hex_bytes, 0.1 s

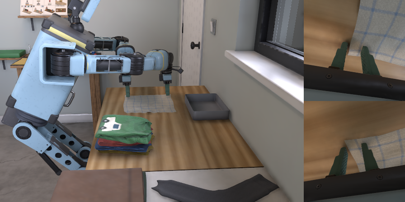R 91 584 1662, 6 100 1, 4 1 -100, 30. L -143 586 1642, 3 100 1, 5 0 -100, 29. Base. Camera 602, 0 36 93, 100 0 0

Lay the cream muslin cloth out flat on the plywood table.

7FF7F381B800800800B9F7FF801819800800800BB9800800800
